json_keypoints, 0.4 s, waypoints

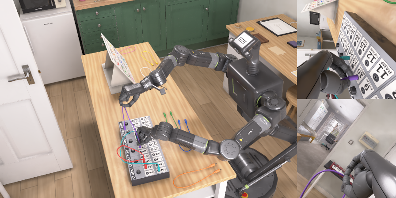R 771 18 324, 63 12 -77, 75 14 64, 0, tips 18 40 107, 19 52 109, 7 45 63, -10 43 56, -22 41 51. L 718 55 84, 61 -5 -79, 7 100 -1, 0, tips 9 -41 123, 23 -57 125, 6 -50 125, -10 -42 56, -22 -42 51. Base. Camera 915 1067 1213, -20 -75 -63, -95 30 -6
{"right": {"points": [695.2, 2.7, 415.9, 763.4, 16.1, 317.6, 778.4, 19.0, 330.5], "thumb": [17.6, 39.8, 107.1], "index": [19.0, 51.9, 108.6], "middle": [6.6, 44.8, 62.7], "ring": [-10.3, 42.8, 55.9], "little": [-21.8, 41.4, 50.9]}, "left": {"points": [645.0, 61.1, 179.3, 718.8, 64.8, 84.3, 717.3, 44.8, 84.5], "thumb": [9.0, -40.7, 123.4], "index": [23.4, -56.8, 125.0], "middle": [6.1, -50.2, 125.0], "ring": [-10.5, -42.4, 56.1], "little": [-21.7, -41.5, 51.3]}, "base": [0.0, 0.0, 0.000]}

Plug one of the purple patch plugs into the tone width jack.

{"right": {"points": [696.6, 2.6, 415.3, 764.6, 16.0, 316.8, 780.0, 19.0, 330.0], "thumb": [20.4, 61.3, 91.6], "index": [24.2, 32.6, 92.9], "middle": [6.6, 44.6, 63.4], "ring": [-10.5, 43.1, 55.7], "little": [-21.4, 41.4, 50.8]}, "left": {"points": [647.5, 61.4, 180.3, 720.0, 66.4, 84.3, 718.6, 46.4, 84.3], "thumb": [15.1, -38.8, 122.4], "index": [23.4, -59.9, 124.0], "middle": [5.9, -58.3, 124.0], "ring": [-10.4, -41.5, 59.1], "little": [-20.7, -39.5, 54.3]}}
